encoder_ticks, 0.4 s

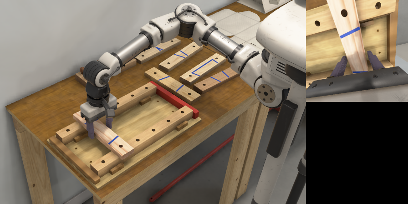R joints 1 105 -102 95 -75 77 91, 619 381 66, -1 0 -100, 0 100 0, 62. Torso joints 615. Base. Camera -199 969 994, 55 -55 -63, -69 -72 4
2062,3241,890,3130,1189,2925,3081,62,615,0,0,2048

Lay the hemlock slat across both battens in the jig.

2066,3257,907,3128,1207,2942,3076,62,615,0,0,2048
